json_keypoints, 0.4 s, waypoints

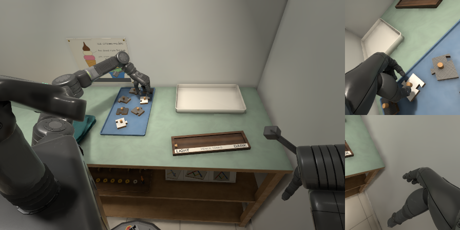R 545 -231 235, 0 0 -100, 100 0 0, 96, tips 15 -12 123, 21 106 124, 4 106 125, -13 107 122, -28 104 102. L 457 567 63, 0 -1 -100, -66 75 -1, 15, tips 15 -25 124, 16 -67 125, 6 -43 74, -10 -40 66, -21 -39 59. Base. Camera 165 -251 693, 37 63 -69, 85 -53 -3
{"right": {"points": [545.0, -231.1, 355.4, 486.7, -231.4, 235.6, 602.7, -231.3, 235.3], "thumb": [14.9, -12.0, 123.1], "index": [21.1, 105.6, 124.2], "middle": [3.9, 106.3, 125.3], "ring": [-12.5, 106.7, 121.6], "little": [-28.2, 104.3, 102.2]}, "left": {"points": [456.8, 568.5, 182.5, 445.7, 580.8, 62.3, 469.0, 554.2, 62.7], "thumb": [15.2, -24.8, 124.1], "index": [15.7, -67.0, 125.0], "middle": [6.2, -43.4, 74.0], "ring": [-10.1, -40.1, 65.8], "little": [-21.0, -39.0, 59.5]}, "base": [0.0, 0.0, 0.000]}

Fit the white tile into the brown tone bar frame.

{"right": {"points": [544.6, -231.4, 355.1, 486.4, -231.5, 235.2, 602.4, -231.5, 235.0]}, "left": {"points": [457.2, 568.1, 181.4, 444.3, 583.1, 61.4, 470.2, 553.5, 61.4], "thumb": [15.1, -22.9, 124.5], "index": [14.9, -71.1, 125.6], "middle": [6.2, -43.5, 74.6], "ring": [-10.2, -40.2, 66.5], "little": [-21.4, -39.1, 59.9]}, "base": [-0.1, 0.1, 0.000]}
